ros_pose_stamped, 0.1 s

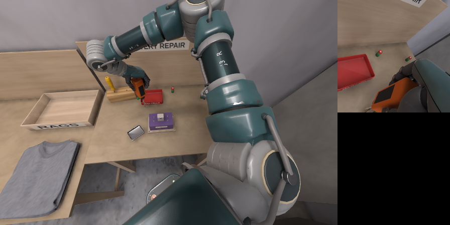R 549 -160 258, -3 1 -100, 12 -99 -1, 36, tips 14 19 124, 20 70 125, 3 70 126, -13 70 122, -28 66 109. Base. Head -35 56. Camera 113 -44 656, 46 -32 -83, -57 -82 0
pose: {position: {x: 0.5493, y: -0.1599, z: 0.2575}, orientation: {x: -0.998, y: -0.058, z: 0.013, w: 0.004}}
gripper: {position: 0.0357}
thumb: {thumb_x: 0.0140, thumb_y: 0.0195, thumb_z: 0.1244}
index: {index_x: 0.0202, index_y: 0.0698, index_z: 0.1252}
middle: {middle_x: 0.0034, middle_y: 0.0704, middle_z: 0.1255}
ring: {ring_x: -0.0127, ring_y: 0.0705, ring_z: 0.1218}
little: {little_x: -0.0276, little_y: 0.0660, little_z: 0.1092}
base: {forward: 0.0000, left: 0.0000, turn_left: 0.000}
head: {pan: -0.604, tilt: 0.979}

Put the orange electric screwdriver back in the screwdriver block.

pose: {position: {x: 0.6177, y: -0.1486, z: 0.2598}, orientation: {x: -0.975, y: -0.222, z: 0.008, w: 0.003}}
gripper: {position: 0.0207}
thumb: {thumb_x: 0.0160, thumb_y: 0.0626, thumb_z: 0.1083}
index: {index_x: 0.0202, index_y: 0.0470, index_z: 0.1172}
middle: {middle_x: 0.0048, middle_y: 0.0562, middle_z: 0.1204}
ring: {ring_x: -0.0118, ring_y: 0.0629, ring_z: 0.1199}
little: {little_x: -0.0276, little_y: 0.0658, little_z: 0.1092}
head: {pan: -0.601, tilt: 0.978}
